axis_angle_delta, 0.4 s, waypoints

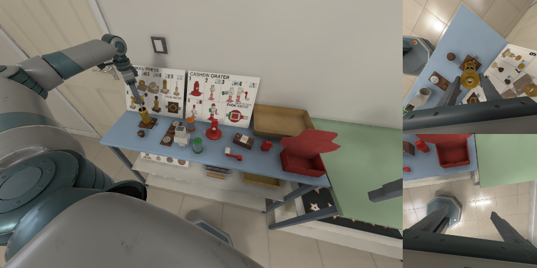R 416 -369 282, 0 0 -100, 0 -100 0, 128. L 506 651 195, 0 -1 -100, 49 87 -1, 55. Base. Head 29 50. Camera 122 38 641, 56 31 -77, 48 -88 0

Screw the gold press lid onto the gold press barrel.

right position: 0.0 0.0 0.0; rotation: 0.57 -0.82 0.05 0.1
left position: 0.0 0.0 -4.4; rotation: 0.09 0.07 0.99 4.1; gripper: 5.3
